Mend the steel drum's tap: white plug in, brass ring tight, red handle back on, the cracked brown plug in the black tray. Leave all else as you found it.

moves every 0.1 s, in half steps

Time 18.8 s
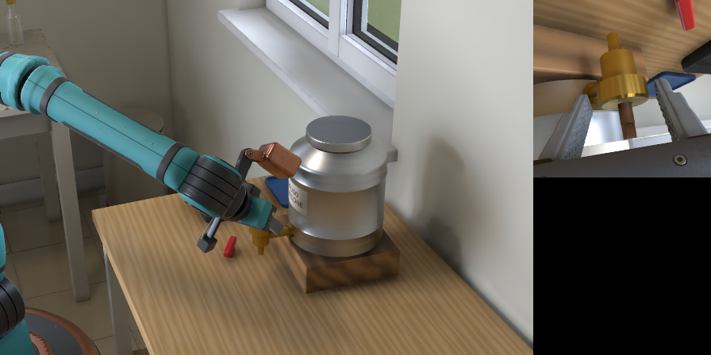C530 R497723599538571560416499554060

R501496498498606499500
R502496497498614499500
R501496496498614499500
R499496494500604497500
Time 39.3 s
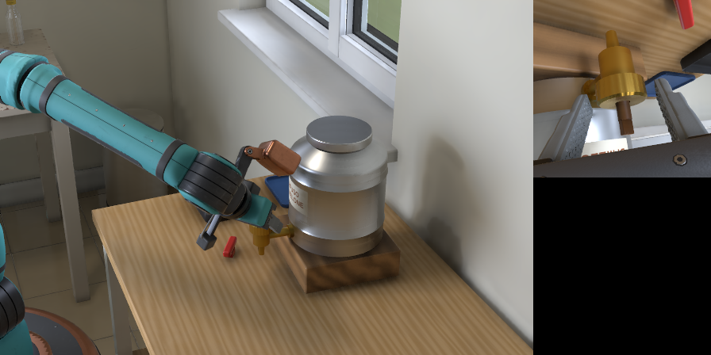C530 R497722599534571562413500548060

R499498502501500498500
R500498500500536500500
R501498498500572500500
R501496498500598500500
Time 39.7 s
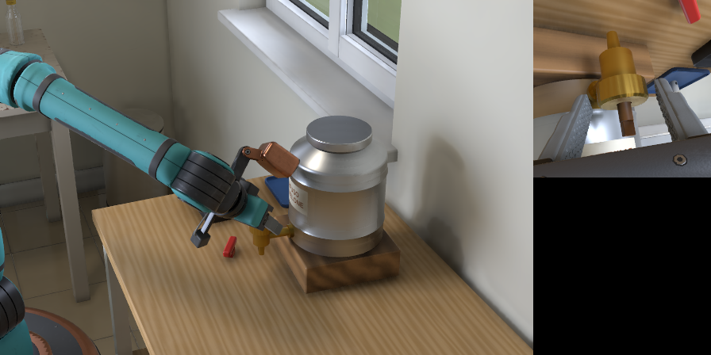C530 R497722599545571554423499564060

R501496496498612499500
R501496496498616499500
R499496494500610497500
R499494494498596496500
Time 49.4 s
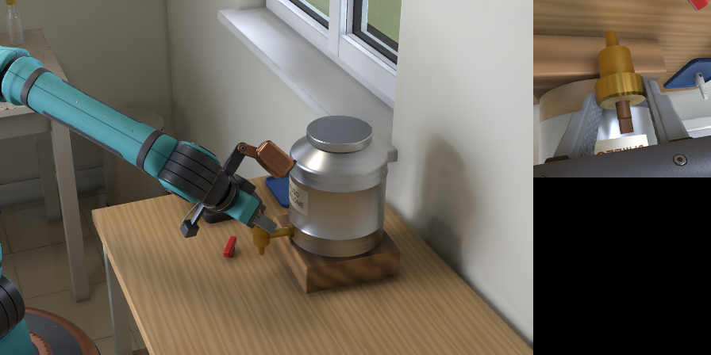C530 R497721599548572551427499569042

R496498505502422497518
R498498503502448497500
hold
R499498502501508498500
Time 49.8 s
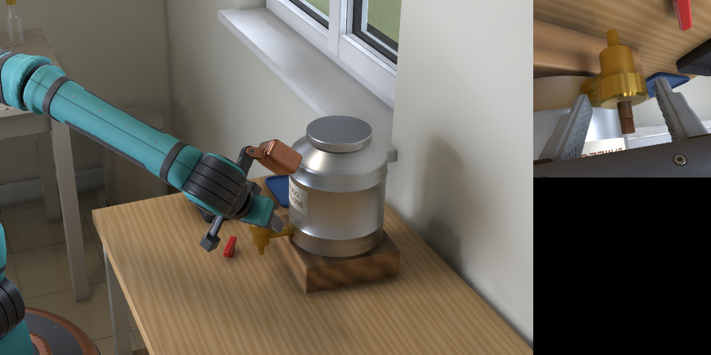C530 R497721599532571563411500546060

R499498502500544500500
R500498500500578500500
R501496498500602500500
R501496496498612499500
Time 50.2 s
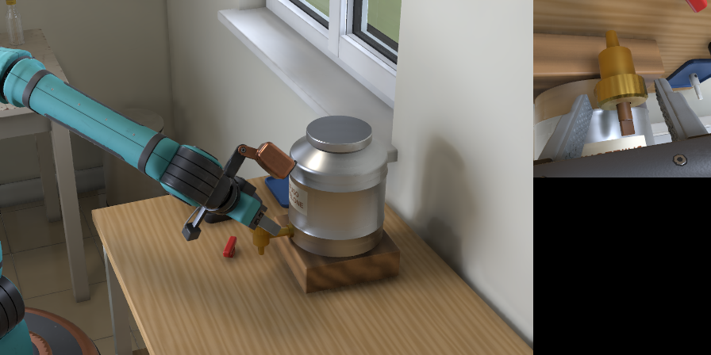C530 R497722599553571545436499577060

R500496493498614499500
R500494493498604499500
R499494494500594497500
R498494496498582496500
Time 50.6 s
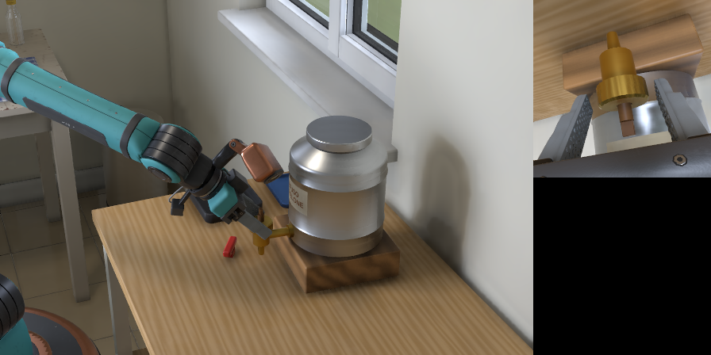C530 R498722598569572511486499599060

R498494496498572496500
R498494499497564498500
R498494499498560499500
R498494499498558499500
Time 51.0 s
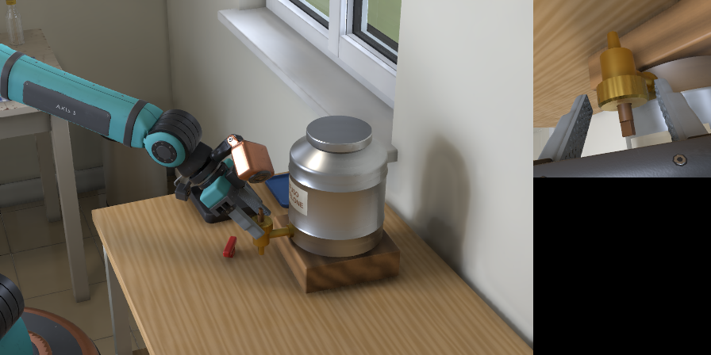C530 R497722598568572485521500598060

R498494499500558497500
R498494496498560499500
R498496496498564499500
R496496495498570499500
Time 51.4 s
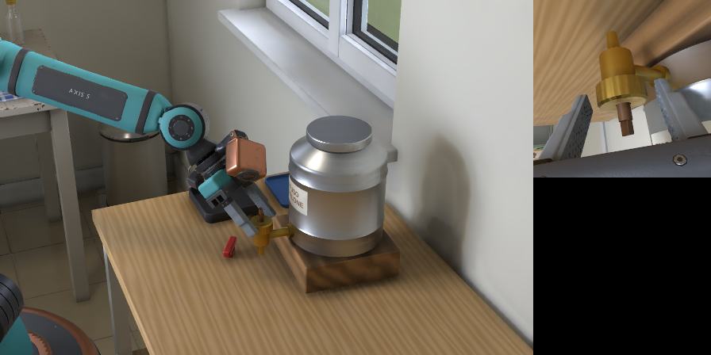C530 R497722597560572464551500586060

R496496495498582499500
R495494496497590498500
R495494496497588498500
R495494496497576498500
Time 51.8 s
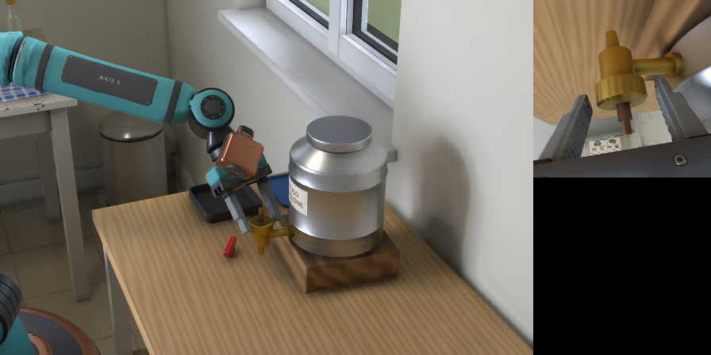C530 R497722597539571441584500555060

R494496498498552499500
hold
hold
R497498500
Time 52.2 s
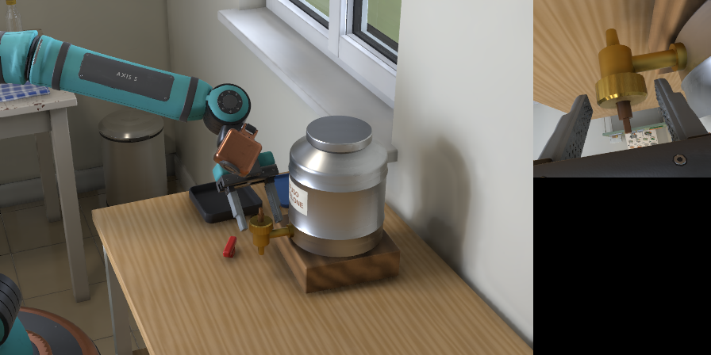C530 R496721597528571435592500540060

hold
hold
R498498499500500500460
R497498500500496500460
R497496500500482500460
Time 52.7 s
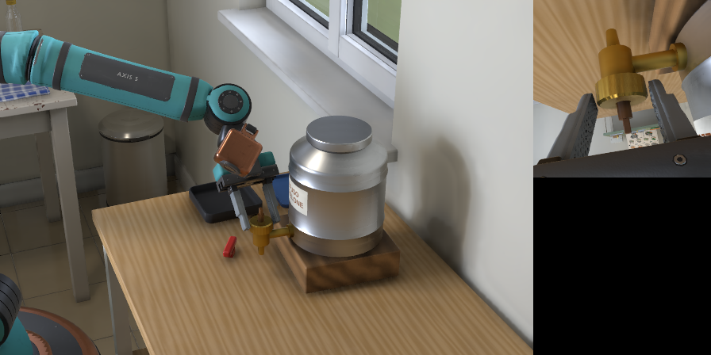C530 R497721596528571435592500540049

R494496501500464500460
R497494500500440500490
R497492500500420500490
R500492500500414500490
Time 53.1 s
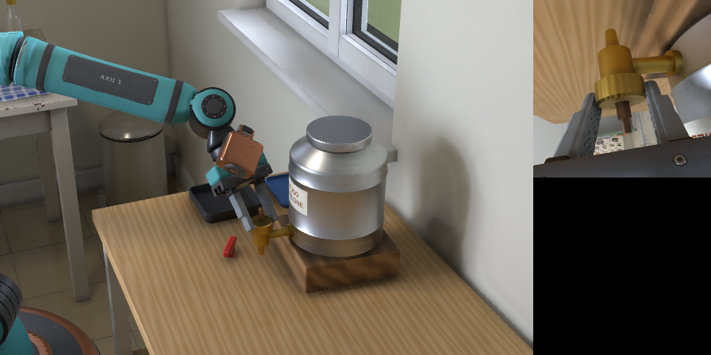C530 R497721597544571445578500563042

R500492500500416500500
R500492500500424500500
R500492500498432499500
R500494500498438499500
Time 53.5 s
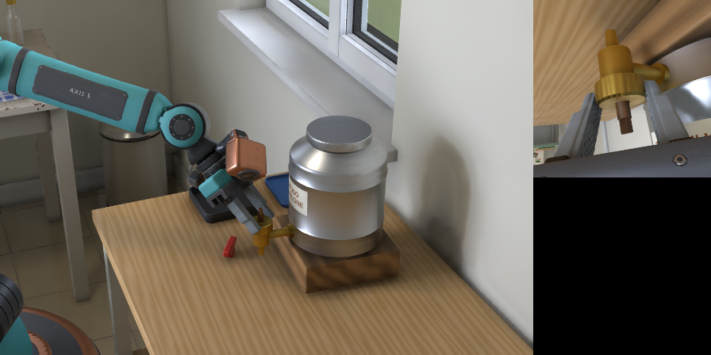C530 R498721597561572467548500588042

R500494500498440499500
R502494501498440499500
R502492501498438499500
R503492502498436499500
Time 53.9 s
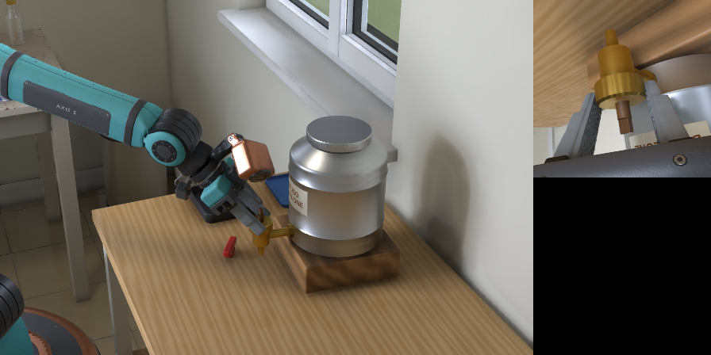C530 R498721598569572489517500599042

R503492502500430497500
R503490502500424497500
R502490501500412497500
R500492500500400497500
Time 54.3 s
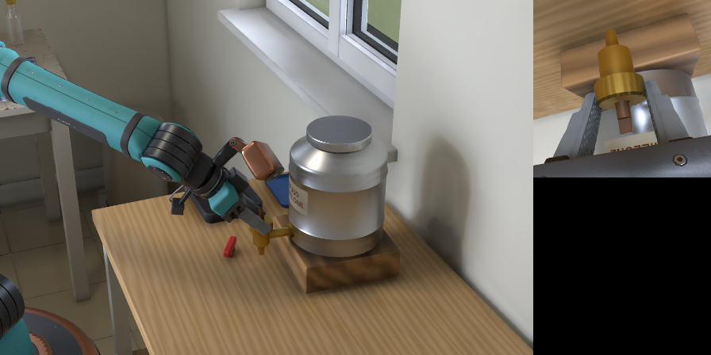C530 R498721599567572519473500596042

R499494502501390496500
R495498504502384497500
R495498504502398497500
R495498504502418497518
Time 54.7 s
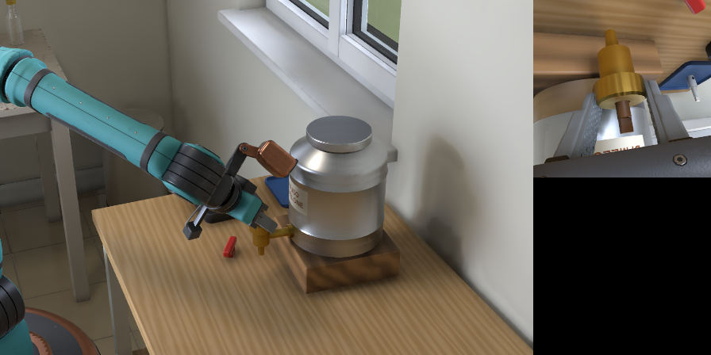C530 R497721599548572550429499570042

R496498505502446497500
R498498503
R499498502501506498500
R503498500501540498500
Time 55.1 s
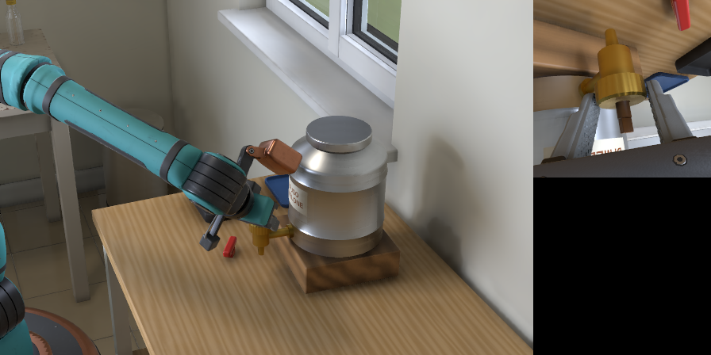C530 R497721599533571562412499547056

R503498500500574500500
R501496498498600499500
R501496496498612499500
R499496494498614499500
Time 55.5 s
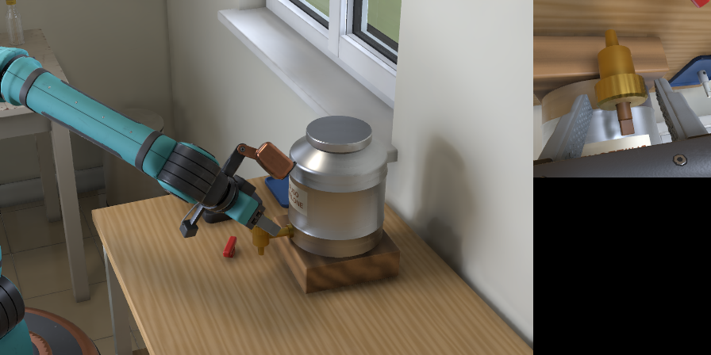C530 R498722599556572542441499581060

R500496493500606497500
R499496494498594496500
R498494496498582496500
R498494496497572498500
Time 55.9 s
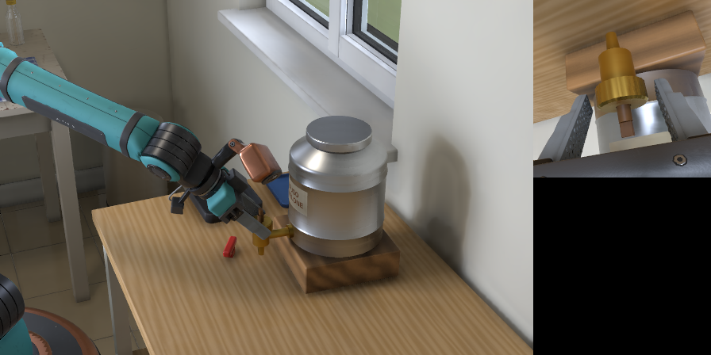C530 R498722598569572511485499599060

R498492499497566498500
R498494499498560499500
R498494499500558497500
R498494499500556497500
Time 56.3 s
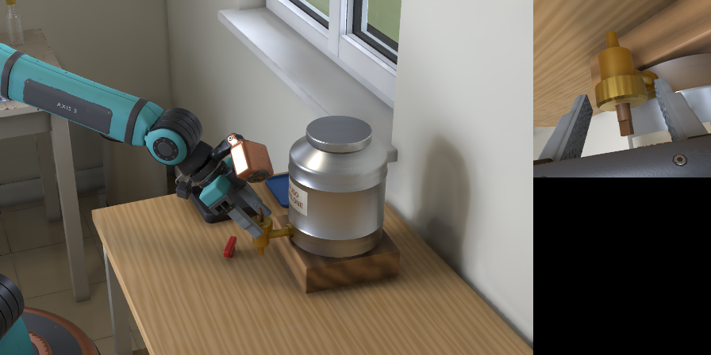C530 R497722598568572483524500597060

R498496496498560499500
R498496496498564499500
R498496496498574499500
R496494495498584499500
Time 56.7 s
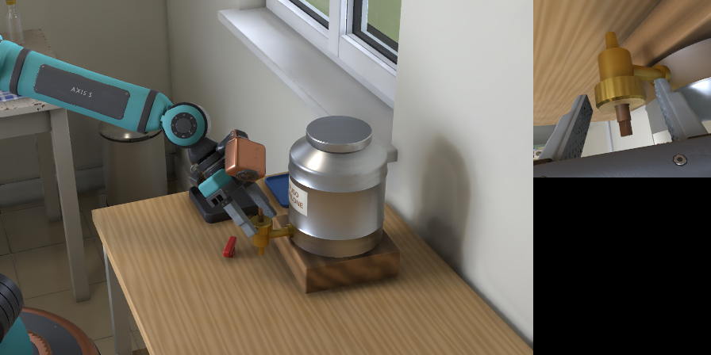C530 R497722597558572462555500584060

R496494495498592499500
R494494495497588498500
R494494498496578499500
R494496498497552500500
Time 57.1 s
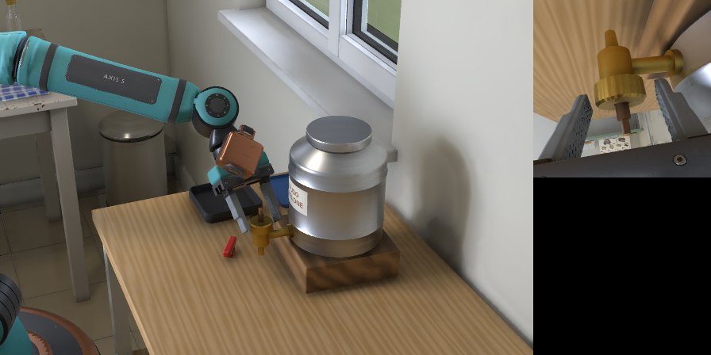C530 R497721597536571439586500551060

hold
R496498499500512500500
hold
hold
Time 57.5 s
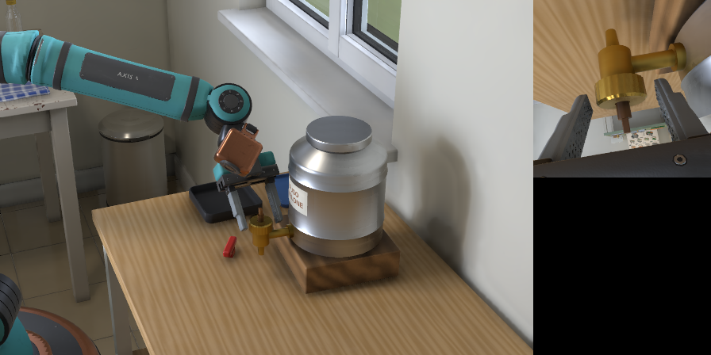C530 R496721596528571435592500539060

hold
R497498500500500500460
R497498500500496500460
R497498500500482500460
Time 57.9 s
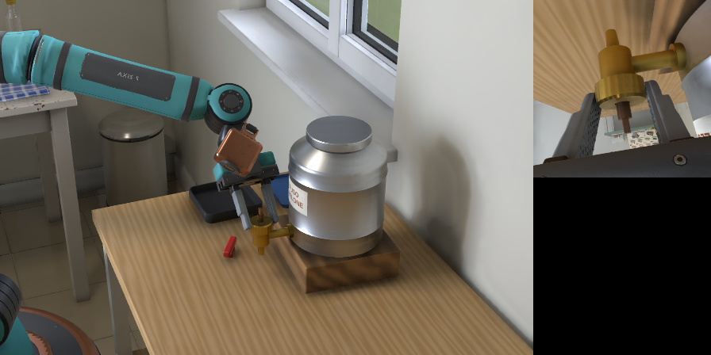C530 R496721597528571435592500539043

R497496500500464500490
R497496500500438500490
R500494500500418500490
R502494501500412500500
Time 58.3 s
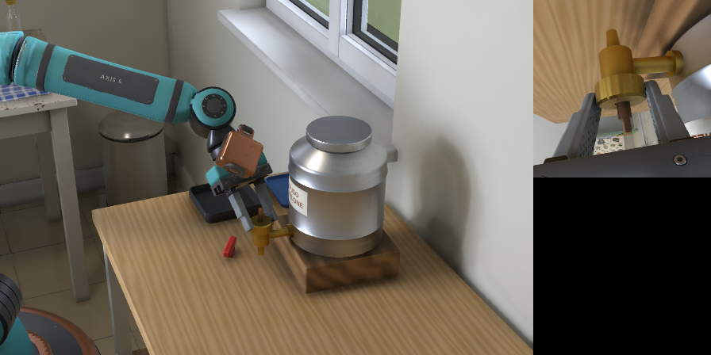C530 R497721597540571442582501558043

R502494501500416500500
R503494500501426498500
R503494500500432497500
R502496501500438497500
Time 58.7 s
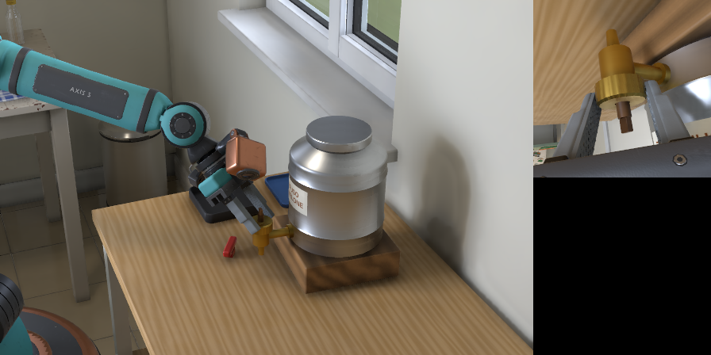C530 R497721597562572469545500589043

R502496501500440497500
R503496502500440497500
R505492504501440498500
R505492504501436498500
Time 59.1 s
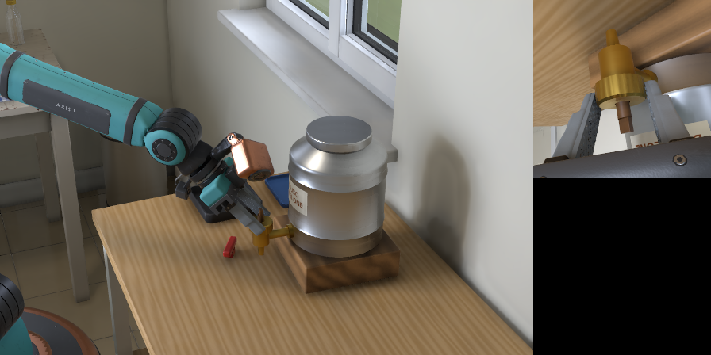C530 R498721598569572490514500599043

R502492504501430498500
R501496506501426496500
R499496504501432496500
R499494504501442496500
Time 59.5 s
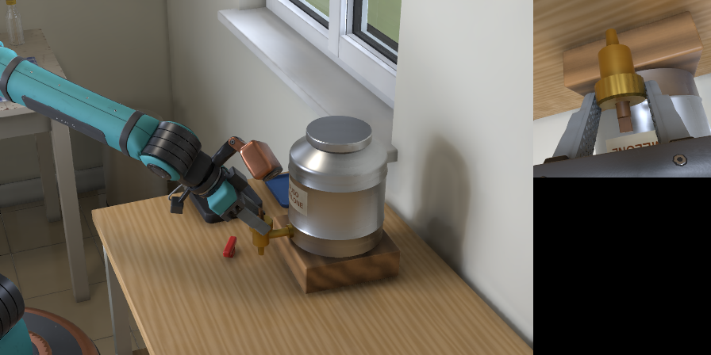C530 R498721598568572516477500597043

R499492504502462497500
hold
hold
hold
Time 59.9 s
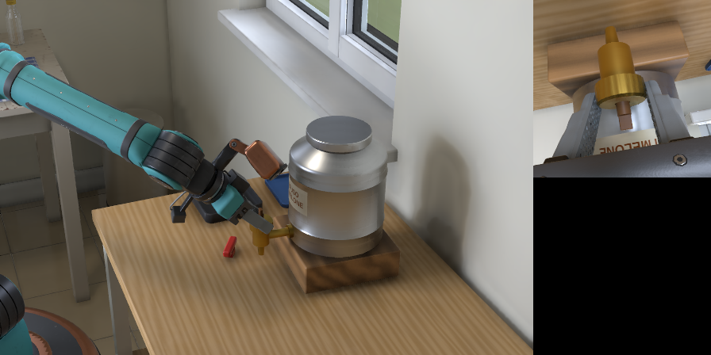C530 R498721599565571527462500592043

hold
hold
R499480502
R499460502
R499438502
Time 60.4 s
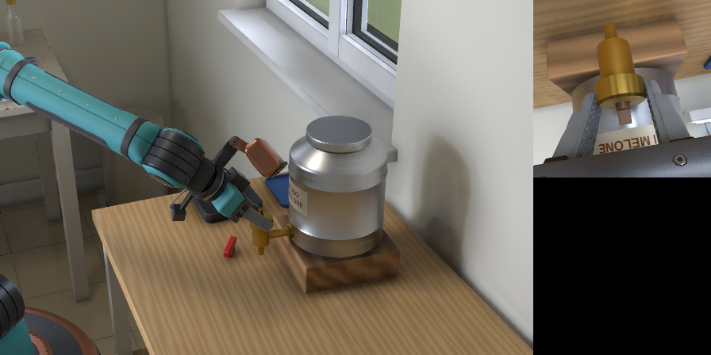C530 R498719599565571528461499592043

R497428500
R488428493500496500500
R472436484500492500500
R448460469500486500500
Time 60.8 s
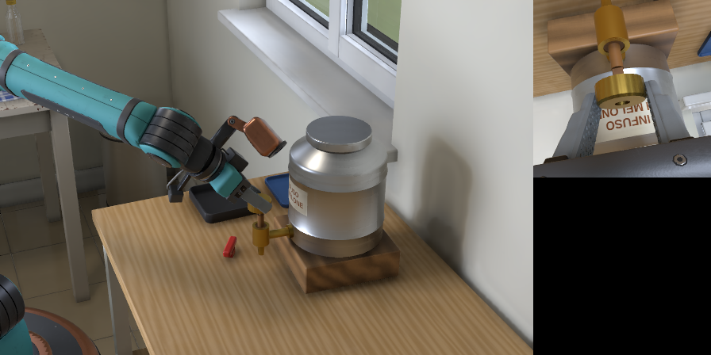C530 R496708598564571529460500592043

R429490458500482500500
R421534452500474500500
R422572455500468500500
R433604463500464500500
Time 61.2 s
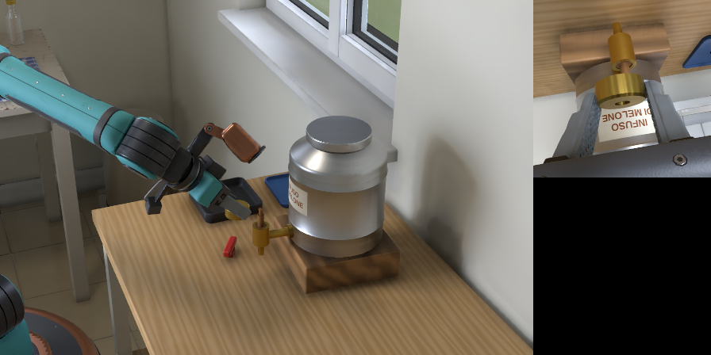C530 R487709592562571535451500587043

R446622473500462500500
R459630482500464500500
R468628489500466500500
R479616495499474502500
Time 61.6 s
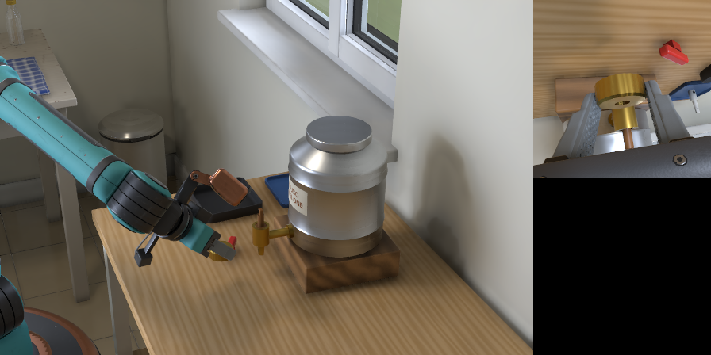C530 R478730587553570547433500574043

R486596499499480502500
R492572501
R494552501
R496530502500498500500
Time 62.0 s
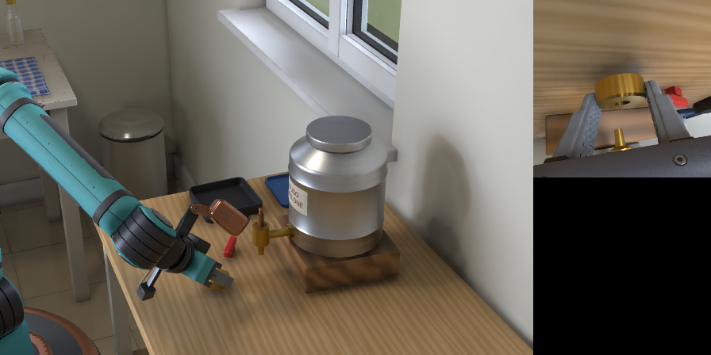C530 R477743586548571551427500569043

hold
hold
R499500502
hold
hold
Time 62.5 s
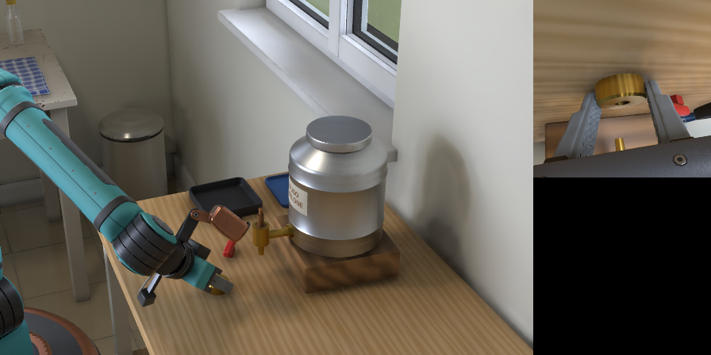C530 R477746586548571552427500568043

R499498502500500500517
hold
hold
hold
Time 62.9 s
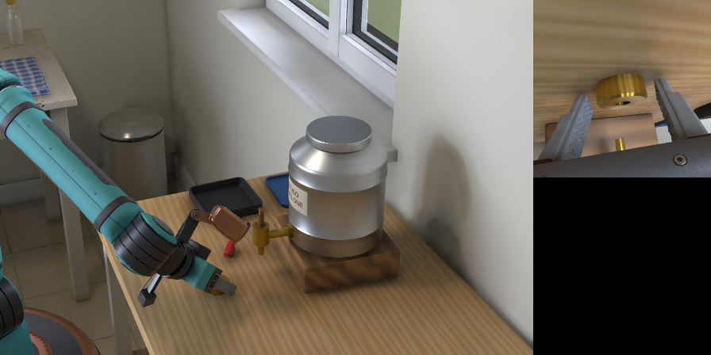C530 R477746586548571552427500568060

R496488499
R492468497
R496440492500498500500
R506410492500492500500
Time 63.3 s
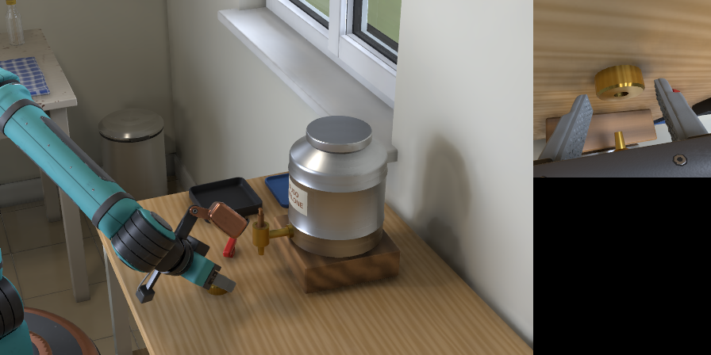C530 R476742586548571552427500568060

R526392495500486500500
R550384507500480500500
R569394521500476500480
R582412540500478500500
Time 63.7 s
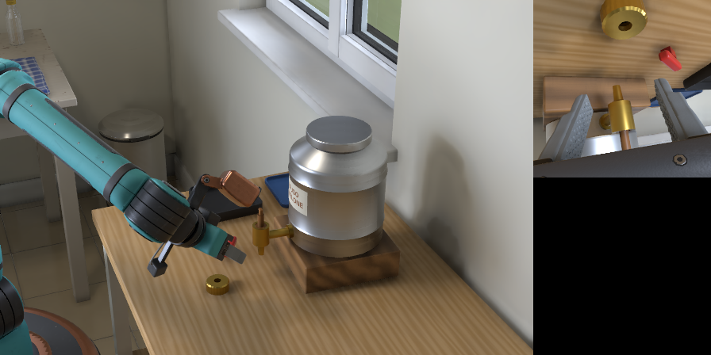C530 R481728585544571555422500563060

R577438554500482500500
R565464563501488498500
R549484561
R537496552
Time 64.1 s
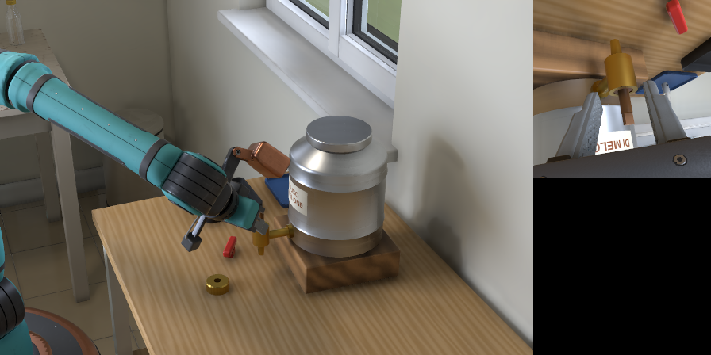C530 R493719594538571559416499555040

R526500539
hold
hold
hold
